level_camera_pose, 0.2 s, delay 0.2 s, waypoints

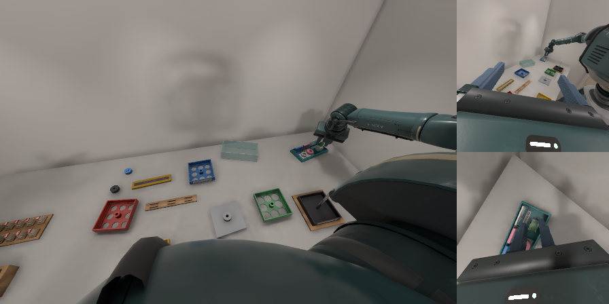R 430 477 540, 19 91 36, 88 0 -47, 24. L -422 203 40, 72 7 69, 69 7 -72, 110. Base. Head -25 45. Camera 535, 0 71 71, 100 0 0
R608619385519591536588500453024 L395551260572507569569507428110 B500500500 E500500

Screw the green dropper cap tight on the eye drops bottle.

R607619385498597525600500506024
